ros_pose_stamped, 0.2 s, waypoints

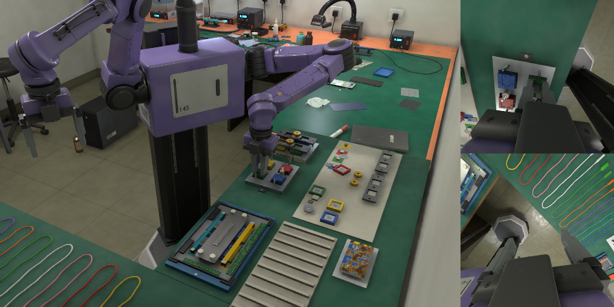R 365 -459 1090, 0 0 -100, 0 -100 0, 94. L 362 86 842, 0 0 -100, -83 -55 0, 19. Base. Camera 1260 -489 1563, -75 40 -53, 47 88 -1
right_pose: {position: {x: 0.3649, y: -0.4592, z: 1.0897}, orientation: {x: -1.000, y: 0.000, z: 0.000, w: 0.000}}
right_gripper: {position: 0.0940}
left_pose: {position: {x: 0.3619, y: 0.0859, z: 0.8415}, orientation: {x: 0.881, y: -0.473, z: 0.000, w: 0.000}}
left_gripper: {position: 0.0186}
base: {forward: 0.0000, left: 0.0000, turn_left: 0.000}

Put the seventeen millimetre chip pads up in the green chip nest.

right_pose: {position: {x: 0.3651, y: -0.4593, z: 1.0897}, orientation: {x: -1.000, y: 0.000, z: 0.000, w: 0.000}}
left_pose: {position: {x: 0.3620, y: 0.0859, z: 0.8414}, orientation: {x: 0.881, y: -0.473, z: 0.000, w: 0.000}}
left_gripper: {position: 0.0166}
